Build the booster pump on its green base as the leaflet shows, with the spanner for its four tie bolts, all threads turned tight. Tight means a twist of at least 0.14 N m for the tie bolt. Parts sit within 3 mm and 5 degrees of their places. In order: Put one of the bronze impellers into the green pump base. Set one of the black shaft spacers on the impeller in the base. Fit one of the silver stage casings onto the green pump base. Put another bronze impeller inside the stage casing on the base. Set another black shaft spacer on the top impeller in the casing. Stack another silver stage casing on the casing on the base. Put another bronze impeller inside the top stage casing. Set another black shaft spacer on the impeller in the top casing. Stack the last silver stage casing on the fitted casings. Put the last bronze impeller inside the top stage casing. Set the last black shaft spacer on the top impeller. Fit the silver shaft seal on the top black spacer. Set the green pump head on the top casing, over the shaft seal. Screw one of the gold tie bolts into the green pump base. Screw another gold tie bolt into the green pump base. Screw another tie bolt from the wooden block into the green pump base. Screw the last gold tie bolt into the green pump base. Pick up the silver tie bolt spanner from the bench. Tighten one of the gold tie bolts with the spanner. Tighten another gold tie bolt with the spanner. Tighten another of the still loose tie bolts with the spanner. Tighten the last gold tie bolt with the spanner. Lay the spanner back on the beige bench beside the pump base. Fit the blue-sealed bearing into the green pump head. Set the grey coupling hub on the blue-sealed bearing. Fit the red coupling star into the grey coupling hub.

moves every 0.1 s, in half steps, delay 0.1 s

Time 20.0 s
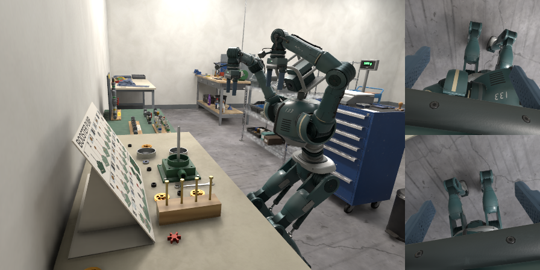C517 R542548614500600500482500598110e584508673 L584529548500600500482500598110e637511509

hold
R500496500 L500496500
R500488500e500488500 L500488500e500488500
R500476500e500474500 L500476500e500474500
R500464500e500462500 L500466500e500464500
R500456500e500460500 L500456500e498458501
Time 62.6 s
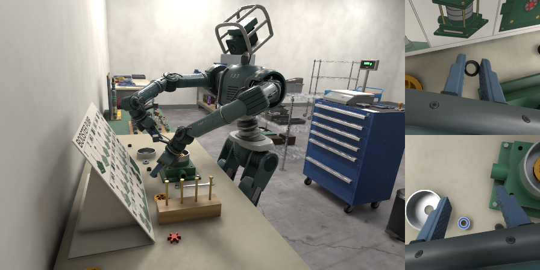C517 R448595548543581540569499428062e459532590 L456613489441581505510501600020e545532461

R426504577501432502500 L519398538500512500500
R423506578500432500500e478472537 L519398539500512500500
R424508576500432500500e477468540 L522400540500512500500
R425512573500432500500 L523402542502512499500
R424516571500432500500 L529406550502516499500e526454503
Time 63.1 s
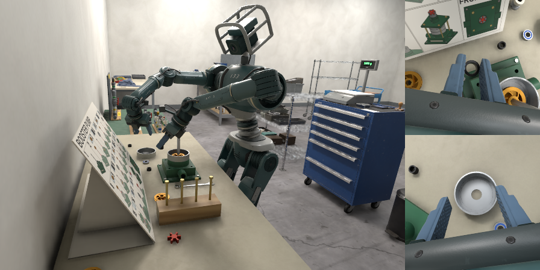C517 R428597569510581558599500483062e454526598 L461586500442581511520501598020e554517459

R424518571500432500500 L539418561499520498500e521454507
R423522569500432500500e476488574 L545432569500522500500
R425524569500432500500e475506588 L552452574500524500500
R425526566500434500500e479514597 L547472564500522500500
R425528566500434500500e484520599 L535486548500516500500
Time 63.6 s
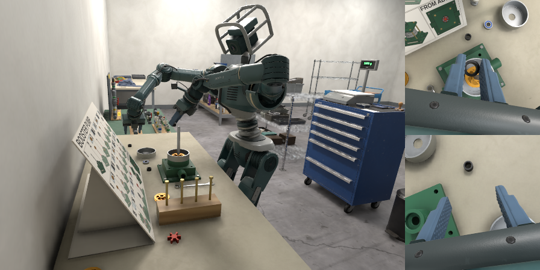C517 R408602588474581552589499545062e447522617 L473567518445581522539501592020e560507460

R425528564500432500500e492516602 L519494529502510499500
R426530563500432500500e500518605
R430528561498434501500e507518599 L501500502
R433528558498436501500e513528598
R443520548500446500500e516524581
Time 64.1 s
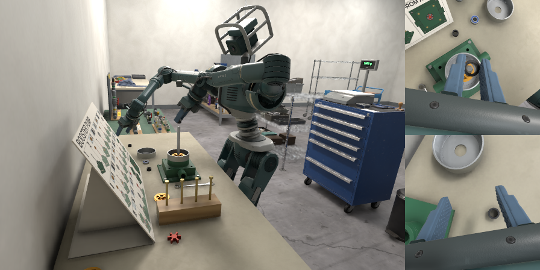C517 R388610605449582526546500589062e446527644 L477566523447581526545500590020e561506460

R460514537501462502500e513508549
R477510520501478502500e508500525
Re504502512
R496498502500498500500
R501500502
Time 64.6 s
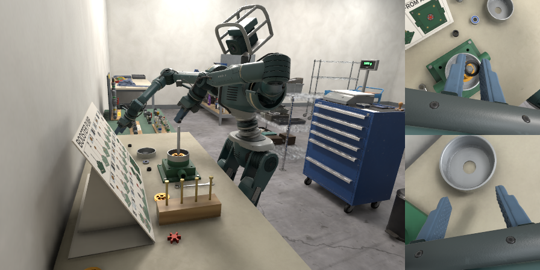C517 R381613611443581513522500598062e448530657 L477566523447581526544500590020e561506460

hold
R494504501500502500540 L500506500
R479510503500502500540 L500516500499500503500
R467514505500502500540 L501524502
R462516505500502500540 L501524502501500502500
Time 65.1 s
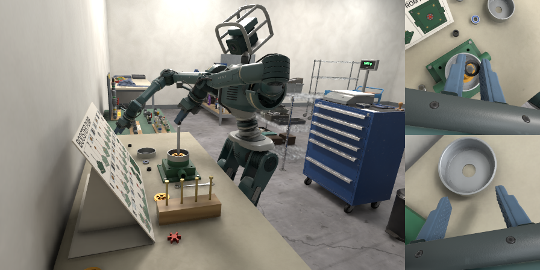C517 R378615612443581513522500597062e448531656 L477568523446580525544501590020e560507460

R461516506500502500540 L500522500
R461516506498502501540 L500522500
R465520506 L500530500
R470522506500502500500 L500546500
R476522505 L502564499
